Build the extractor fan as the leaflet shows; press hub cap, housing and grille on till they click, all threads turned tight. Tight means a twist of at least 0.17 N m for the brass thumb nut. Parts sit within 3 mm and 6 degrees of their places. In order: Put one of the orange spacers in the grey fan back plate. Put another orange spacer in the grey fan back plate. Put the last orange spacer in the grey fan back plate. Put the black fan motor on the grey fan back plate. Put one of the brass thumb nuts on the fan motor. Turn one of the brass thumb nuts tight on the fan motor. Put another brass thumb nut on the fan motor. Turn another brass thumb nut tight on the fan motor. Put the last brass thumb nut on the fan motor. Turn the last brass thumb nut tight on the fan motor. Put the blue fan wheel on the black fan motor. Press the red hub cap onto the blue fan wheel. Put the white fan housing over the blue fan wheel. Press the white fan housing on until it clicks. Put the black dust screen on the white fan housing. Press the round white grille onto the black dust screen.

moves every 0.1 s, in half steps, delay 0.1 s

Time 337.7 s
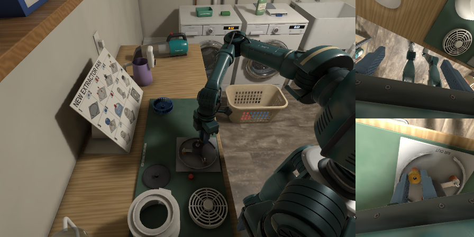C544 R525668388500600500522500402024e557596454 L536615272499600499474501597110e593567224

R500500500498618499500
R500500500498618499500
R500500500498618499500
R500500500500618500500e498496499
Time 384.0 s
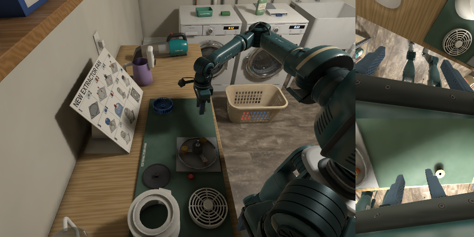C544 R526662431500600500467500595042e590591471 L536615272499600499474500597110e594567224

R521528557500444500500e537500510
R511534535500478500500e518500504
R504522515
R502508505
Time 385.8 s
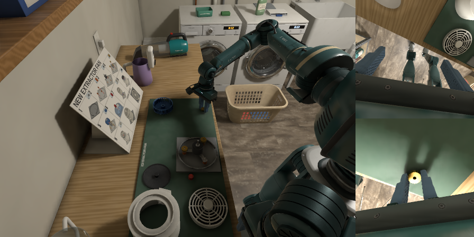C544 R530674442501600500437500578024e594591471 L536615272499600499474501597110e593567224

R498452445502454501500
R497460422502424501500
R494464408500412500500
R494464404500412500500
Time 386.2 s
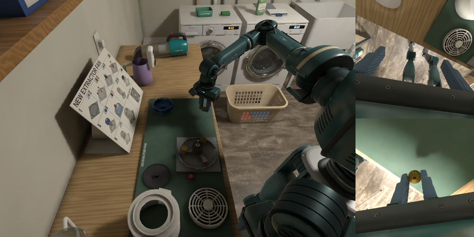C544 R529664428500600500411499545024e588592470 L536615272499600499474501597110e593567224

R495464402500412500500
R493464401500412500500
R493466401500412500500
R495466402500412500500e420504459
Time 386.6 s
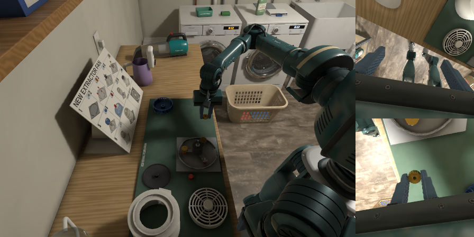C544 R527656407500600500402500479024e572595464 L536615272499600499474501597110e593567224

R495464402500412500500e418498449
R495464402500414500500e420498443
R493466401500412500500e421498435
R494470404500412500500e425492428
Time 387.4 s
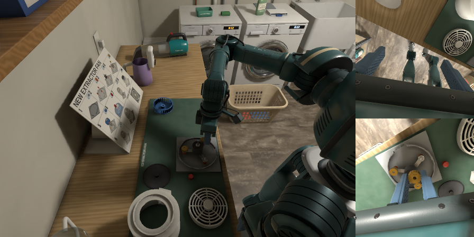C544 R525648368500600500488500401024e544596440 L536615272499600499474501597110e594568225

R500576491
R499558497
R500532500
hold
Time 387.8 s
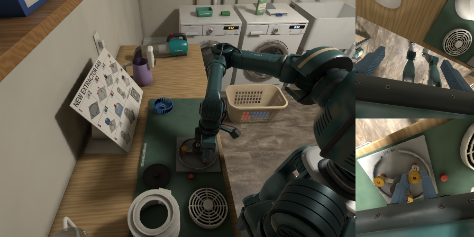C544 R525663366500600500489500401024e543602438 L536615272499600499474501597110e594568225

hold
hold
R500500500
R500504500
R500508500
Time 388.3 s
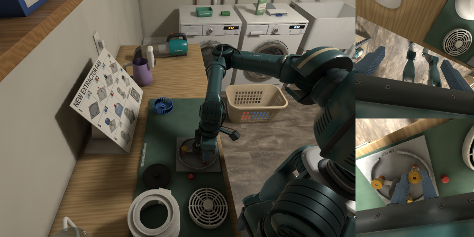C544 R524664366500600500489500401024e543602438 L536615272499600499474501597110e594568225

R501510498
R501510498
R500508500
R500508500
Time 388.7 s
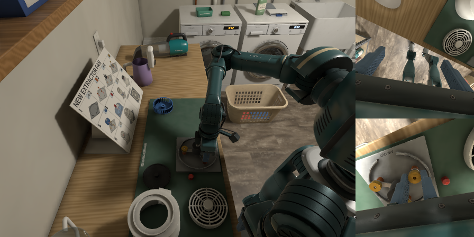C544 R524666366500600500489500401024e543603438 L536615272499600499474501597110e594568225

R500510500
R500510500
R500508500
R502506501
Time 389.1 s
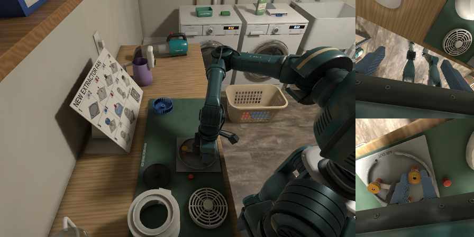C544 R524668366500600500489500401024e543604438 L536615272499600499474501597110e594568225

hold
hold
R500504500500544500500
R500502500500592500500
R500502500500608500500
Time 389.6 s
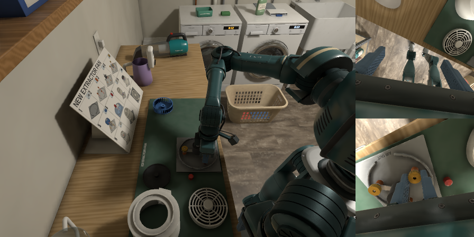C544 R524668366500600500467500406024e543605438 L536615272499600499474501597110e594568225

R500502500500604500500
R501502498498580499500e502500501
R501502498498552499500
R500502500500538500500
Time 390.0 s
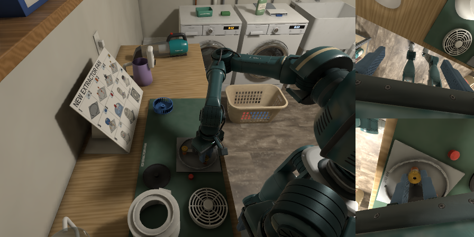C544 R525668366500600500415500447024e544605438 L536615272499600499474500597110e593567224

R500502500500536500500
R500502500500536500500
R501502498500542500500
R501502498498568499500
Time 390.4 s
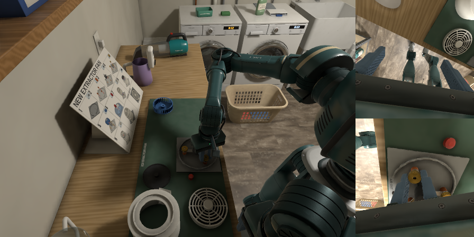C544 R525668366500600500404500472024e544606438 L536615272499600499474501597110e593567224

R500502500498594499500
R500502500500606500500
R498500499500610500500
R498500499498610499500e502506501
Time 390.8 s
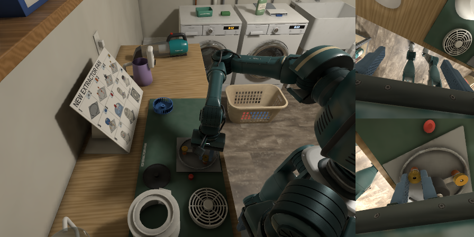C544 R525668366500600500409500541024e544608438 L536615272499600499474500597110e594567224

R498500499498608499500
R500500500500608500500
R500500500501610498500
R500500500498610499500e502504501
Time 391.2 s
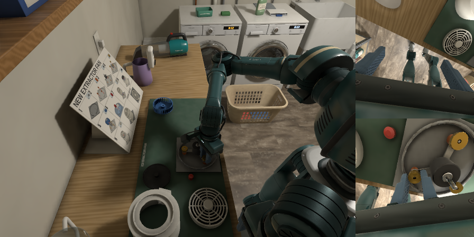C544 R525668365500600500469500595024e545610438 L536615272499600499474500597110e594567224

R499500502498608499500
R499500502498608499500
R499500502500610500500
R500500500500610500500
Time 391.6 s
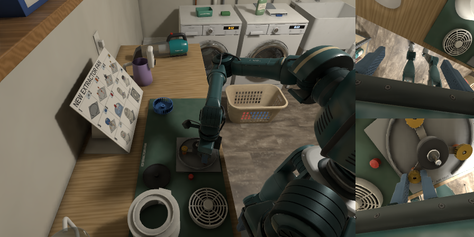C544 R525668366500600500549500587024e545612438 L536615272499600499474500597110e594567224

R500500500498608499500
R500500500498608499500e502508496
R500500500500602500500
R500500500500562500500
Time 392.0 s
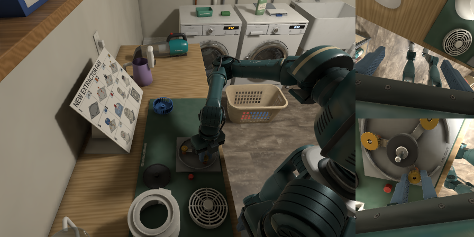C544 R525668365500600500597500523024e546614438 L536615272499600499474501597110e593567224

R500500500500522500500
hold
hold
R500500500500500500510
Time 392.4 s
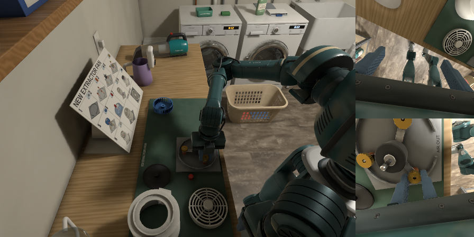C544 R524668365500600500600500504024e546614438 L536615272499600499474501597110e593567224

R500500500500500500504
hold
hold
R500500500500492500500
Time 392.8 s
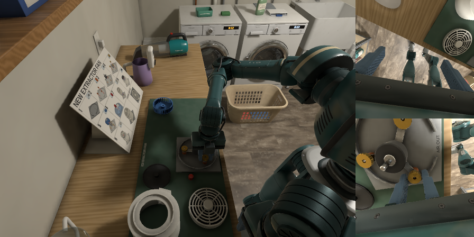C544 R525668365500600500600500504028e546614438 L536615272499600499474501597110e593567224

R500500500500450500500
R500500500500406500500
R500500500500388500500e497484503
R502500501500384500500
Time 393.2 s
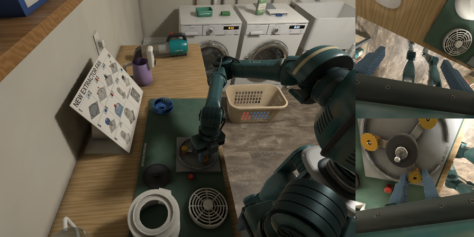C544 R525668365500600500581500559028e546612438 L536615272499600499474501597110e593567224

R500498500502384501500
R500500500502384501500
R500500500500384500500
R500500500500384500500
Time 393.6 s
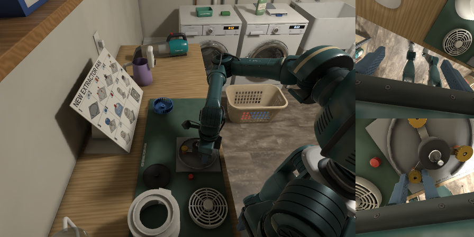C544 R525668365500600500505500600028e545611438 L536615272499600499474501597110e593567224

R500500500500384500500e497488501
R500500500499382502500
R500500500499382502500
R500500500500384500500
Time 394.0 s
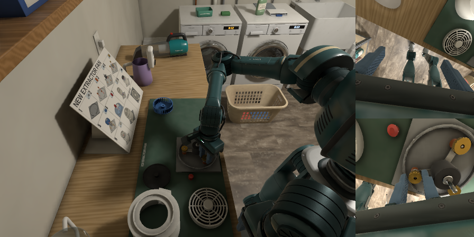C544 R525668366500600500426500567028e545608438 L536615272499600499474501597110e593567224

R500500500502384501500e496484500
R500500500500384500500
R500500500500384500500
R500500500500384500500
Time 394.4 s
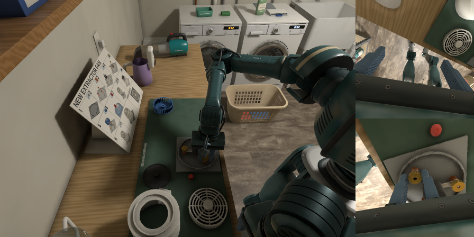C544 R525668366500600500401500485028e544606438 L536615272499600499474501597110e594567224

R500500500499384502500
R500500500499384502500
R500500500500384500500
R500500500502384501500e496488498
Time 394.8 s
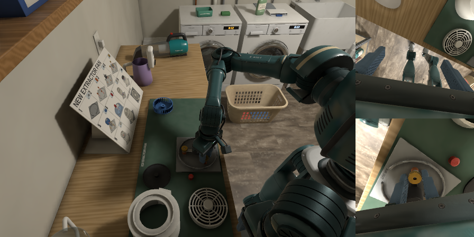C544 R525668366500600499449500414028e544605438 L536615272499600499474501597110e594567224

R500500500502384501500
R501498498500382500500
R500500500500382500500
R500500500500384500500
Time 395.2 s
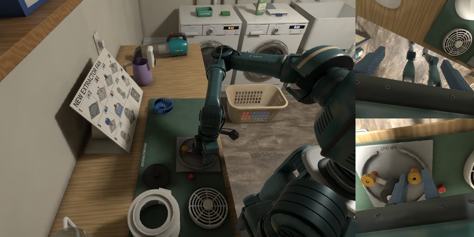C544 R525668366500600500535500406028e543603438 L536615272499600499474501597110e593567224

R500500500500384500500
R500500500500392500490e497490497
R500500500502434501500
R501500498500476500500
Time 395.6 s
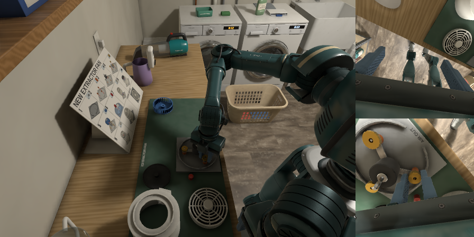C544 R524668366501600500588500453024e543601438 L536615272499600499474501597110e593567224

hold
R500500500500508500500
R500500500500550500500
R500500500500594500500
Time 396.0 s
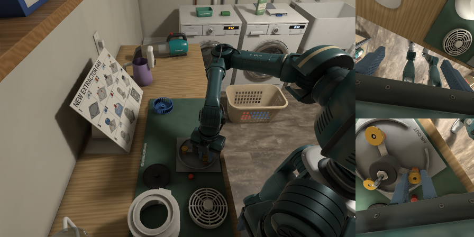C544 R525668366501600500581500441024e543602438 L536615272499600499474501597110e593567224

R500500500500614500500
R500500500500618500500e501502503
R500500500500618500500
R500500500500616500500
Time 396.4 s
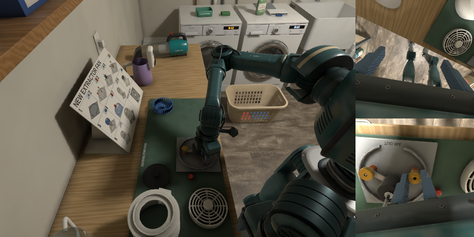C544 R525668366500600500506500400024e543603438 L536615272499600499474501597110e594567224

R500500500498616499500
R500500500498618499500
R500500500500618500500
R500500500500618500500
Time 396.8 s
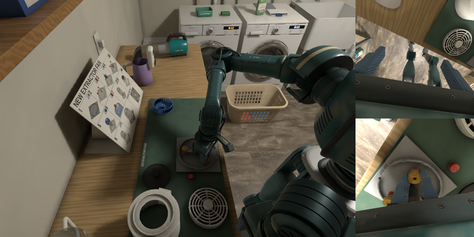C544 R525668365500600500426500432024e544605438 L536615272499600499474500597110e593567224

R500500500498618499500e502502501
R500500500498616499500
R500500500500616500500
R500500500500618500500
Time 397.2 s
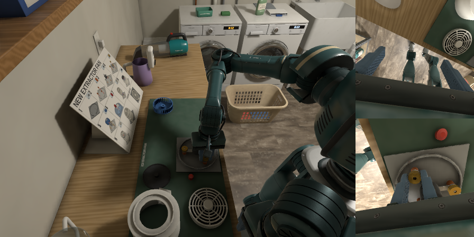C544 R525668365500600500401500515024e544607438 L536615272499600499474501597110e593567224

R500500500500618500500
R500500500498616499500
R500500500498616499500e502506501
R500500500498618499500
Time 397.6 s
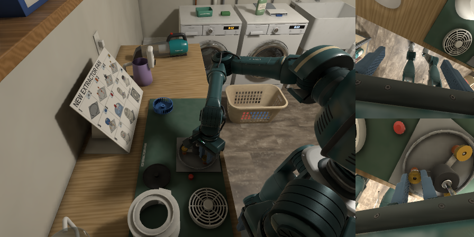C544 R525668365499600500449500586024e545609438 L536615272499600499474501597110e593567224

R500500500499618497500
R500500500499618497500
R500500500500618500500
R500500500500616500500e502506501
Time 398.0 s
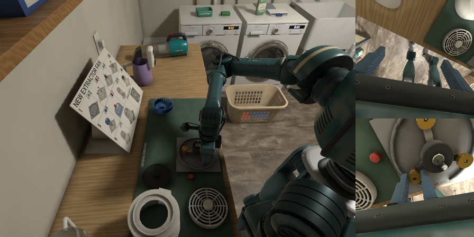C544 R525668365500600500536500593024e545612438 L536615272499600499474501597110e594567224

R500500500498616499500
R500500500498618499500
R500500500500618500500
R500500500500608500500
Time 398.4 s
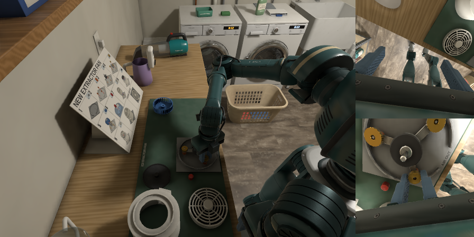C544 R525668366500600500595500531024e546614438 L536615272499600499474501597110e594567224

R500500500500568500500
hold
hold
R500500500500500500500
